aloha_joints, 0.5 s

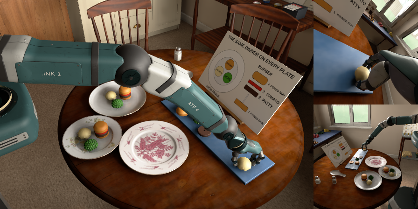R joints 27 89 49 5 0, 709 -312 36, 0 0 -100, 89 -45 0, 47, tips 15 15 124, 24 77 125, 7 78 125. Torso joints 778. Base. Camera 115 -616 817, 43 62 -65, 82 -57 0
[0.469, 1.546, 0.860, 0.087, 0.002, 0.49, 0.015, 0.015, 0.124, 0.024, 0.077, 0.125, 0.007, 0.078, 0.125, 0.778, 0.000, 0.000, 0.000]

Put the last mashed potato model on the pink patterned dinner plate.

[0.424, 1.325, 1.311, -0.145, -0.001, 0.34, 0.016, 0.030, 0.122, 0.023, 0.070, 0.125, 0.006, 0.070, 0.124, 0.778, 0.000, 0.000, 0.000]
